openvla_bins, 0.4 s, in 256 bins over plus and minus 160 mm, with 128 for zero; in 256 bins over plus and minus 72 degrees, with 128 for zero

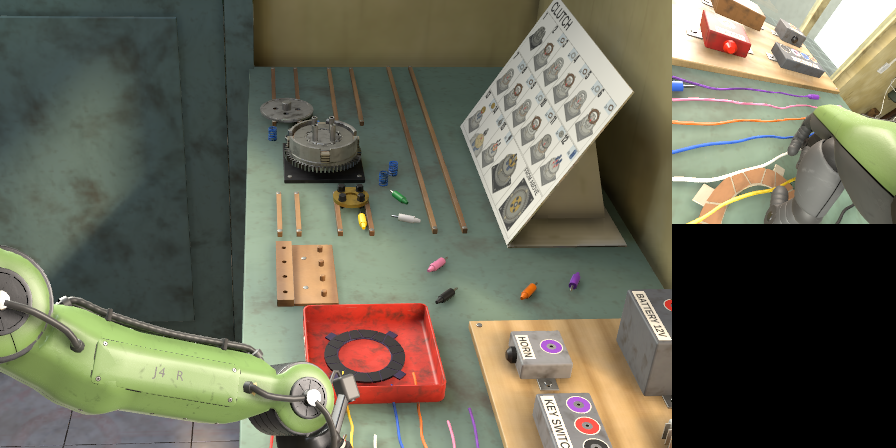R 42 361 948, -2 86 51, 75 35 -56, 25, tips 16 19 107, 16 75 108, 6 44 74, -10 40 66. Base. Camera 814, 3 -85 -53

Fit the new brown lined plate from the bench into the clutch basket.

127 135 133 129 128 129 68 128 128 128 128 128 128 128 128 128 128 128 128 128 128 128
